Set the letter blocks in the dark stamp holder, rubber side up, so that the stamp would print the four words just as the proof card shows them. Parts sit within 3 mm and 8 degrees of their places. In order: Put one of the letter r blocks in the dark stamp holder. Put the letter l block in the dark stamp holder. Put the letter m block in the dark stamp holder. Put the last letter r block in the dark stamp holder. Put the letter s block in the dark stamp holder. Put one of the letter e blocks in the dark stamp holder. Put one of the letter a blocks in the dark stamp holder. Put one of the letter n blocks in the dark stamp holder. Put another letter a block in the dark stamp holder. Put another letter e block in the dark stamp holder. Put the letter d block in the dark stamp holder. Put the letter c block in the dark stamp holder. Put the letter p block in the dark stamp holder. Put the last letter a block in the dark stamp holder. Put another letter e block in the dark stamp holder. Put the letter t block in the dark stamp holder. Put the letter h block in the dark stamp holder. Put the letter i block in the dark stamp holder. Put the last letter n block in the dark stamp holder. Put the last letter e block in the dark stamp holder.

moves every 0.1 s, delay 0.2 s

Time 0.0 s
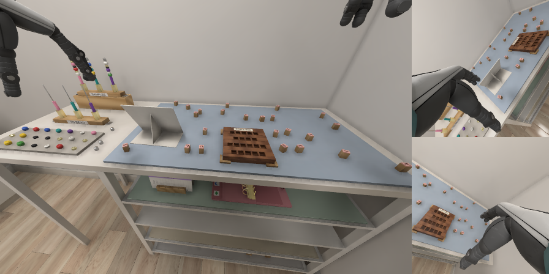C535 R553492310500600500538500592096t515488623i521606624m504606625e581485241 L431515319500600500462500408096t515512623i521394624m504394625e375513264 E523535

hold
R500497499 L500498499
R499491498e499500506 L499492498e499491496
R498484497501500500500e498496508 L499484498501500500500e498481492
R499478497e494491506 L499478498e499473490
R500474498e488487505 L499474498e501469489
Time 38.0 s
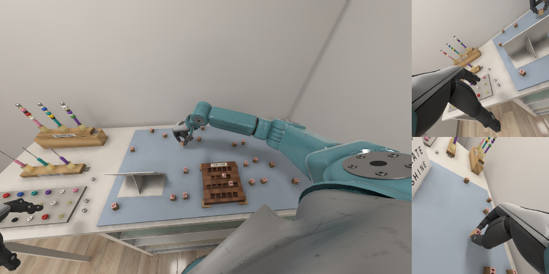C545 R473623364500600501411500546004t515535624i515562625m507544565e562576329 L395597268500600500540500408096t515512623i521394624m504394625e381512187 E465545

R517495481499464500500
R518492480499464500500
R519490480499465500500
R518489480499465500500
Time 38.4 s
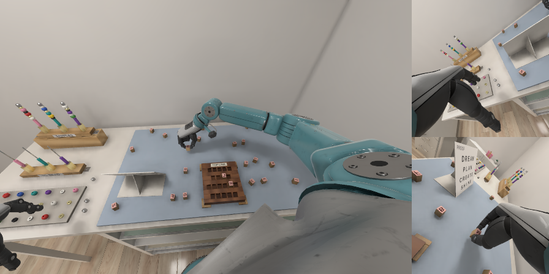C545 R481621356500600500400500494004t515535624i515562625m507545563e569572330 L395597268500600500540500408096t515512623i521394624m504394625e381512187 E465545

R518491480499464500500
R518495481499464500500
R518498481500464500500
R518500480500464499500
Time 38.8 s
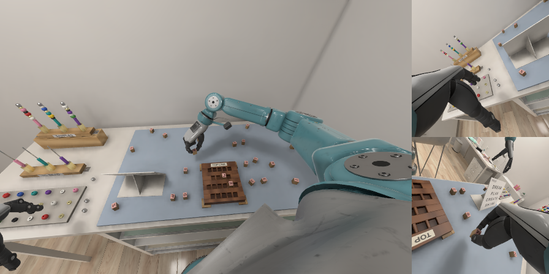C545 R489617347499600500417499445004t515535624i515562625m507545563e571570330 L395597268500600500540500408096t515512623i521394624m504394625e381512187 E465545

R517500479499464499500e491497504
R517500480499464499500
R517500482500466499500
R516500483500469500500
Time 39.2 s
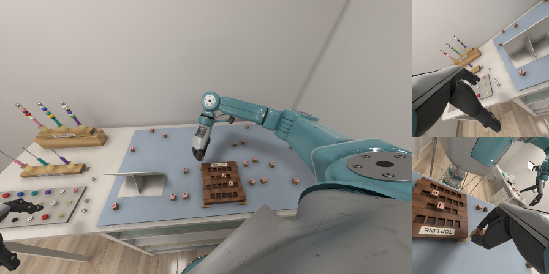C545 R497616338499600499457499410004t515535624i515562625m507545563e568569332 L395597268500600500540500408096t515512623i521394624m504394625e381512187 E465545

R513500485500474500500
R510500489500481499500
R506502493500487499500
R504504496499493499500
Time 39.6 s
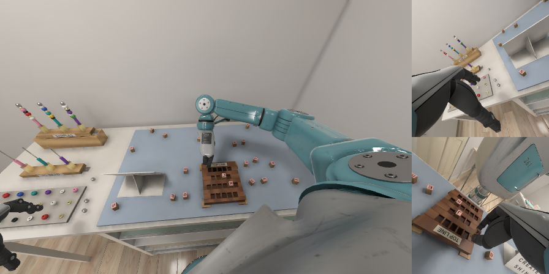C545 R503616332499600500499500400004t515535624i515562625m507545563e565569332 L395597268500600500540500408096t515512623i521394624m504394625e381512187 E465545

R502505498499497500500
R500503499500499500500
R500502500
hold
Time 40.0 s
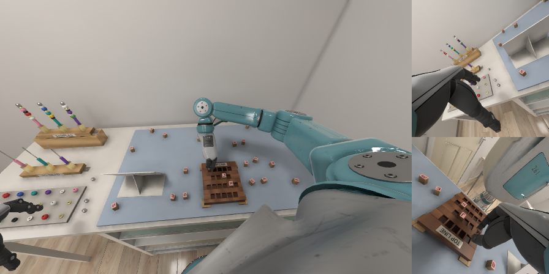C545 R505618330500600499509499400004t515535624i515562625m507545563e565570332 L395597268500600500540500408096t515512623i521394624m504394625e381512187 E465545

hold
hold
R499501502500499499500
R499504504
R499506503500499499500
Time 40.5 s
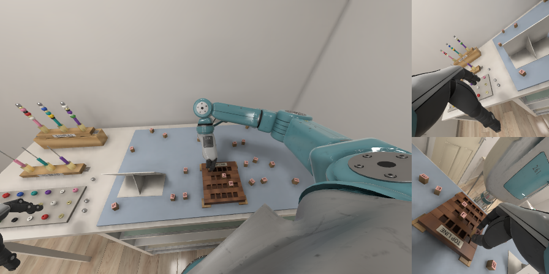C545 R505618330500600499509499400004t515535624i515562625m507545563e564570332 L395597268500600500540500408096t515512623i521394624m504394625e381512187 E465545

R500507501
R500507500
R500507500
R500507500
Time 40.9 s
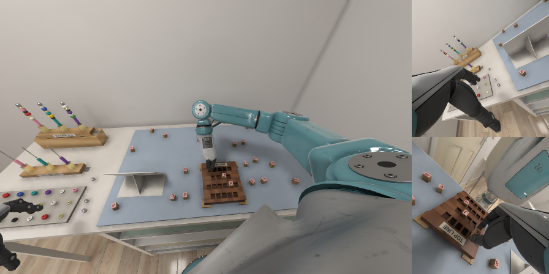C545 R505621331501600499510499401004t515535624i515562625m507545563e563570332 L395597268500600500540500408096t515512623i521394624m504394625e381512187 E465545

R500506500
R500506500
R500506500
R500504500
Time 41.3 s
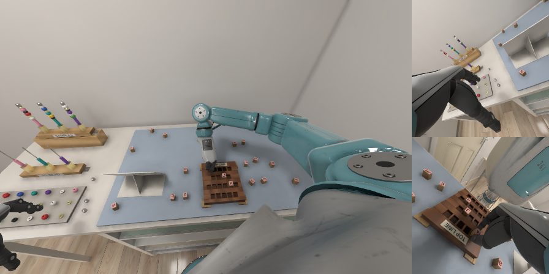C545 R505624331501600499510499401004t515535624i515562625m507545563e563572331 L395597268500600500540500408096t515512623i521394624m504394625e381512187 E465545

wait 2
Rt501511497i502489497
Rt500504499i500496499
Rt500499500i500501500
Rt500499500i500501500
Rt500498500i500502500
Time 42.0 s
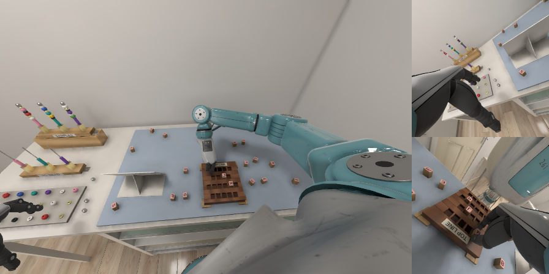C545 R505625331501600499510499401005t515534624i515563625m507545563e562572331 L395597268500600500540500408096t515512623i521394624m504394625e381512187 E465545

Rt500498500i500502500
Rt500498500
Rt500496500m500500502
Rm500499506
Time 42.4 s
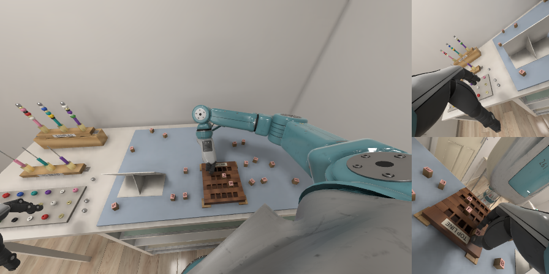C545 R505625331501600499510499401009t515532624i515565625m507545563e562572331 L395597268500600500540500408096t515512623i521394624m504394625e381512187 E465545

Rt500497500m500497505
R500499500m500500503
R500492500m499500502
R501484501500501500500m499500502
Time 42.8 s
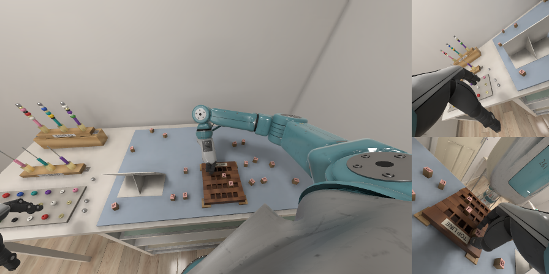C545 R505625331501600499510499401012t515528624i515566625m507543568e562572331 L395597268500600500540500408096t515512623i521394624m504394625e381512187 E465545

R503477504500506500500m500500502
R506475508500512500500m500500502
R511483514500522500500m500500502
R516494520499530500500m500500502e531489496
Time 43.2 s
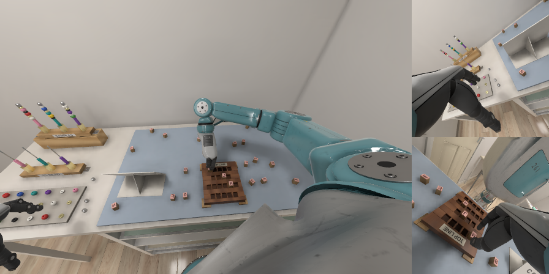C545 R505617332501600499504499400012t515528624i515566625m506543570e564570332 L395597268500600500540500408096t515512623i521394624m504394625e381512187 E465545

R519500524499537500500m500500502e537488492
R520501526500541500500m500500502e540487488
R521500526500542500500
R521500526501542500500
